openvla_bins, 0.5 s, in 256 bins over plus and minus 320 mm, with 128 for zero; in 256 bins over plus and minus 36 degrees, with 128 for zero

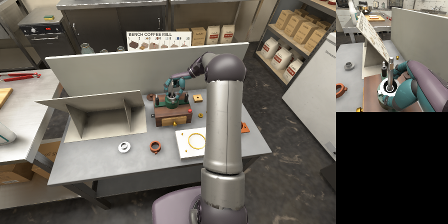R 22 -89 816, -29 90 33, -90 -37 24, 42, tips 15 17 124, 23 71 126, 7 78 125, -10 43 56, -22 41 51. Base. Head -9 50. Camera 1483, 0 -64 -77

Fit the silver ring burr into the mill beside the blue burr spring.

128 130 130 128 128 128 72 128 128 128 128 128 128 128 128 128 128 128 128 128 128 128 128 128 128 128 128
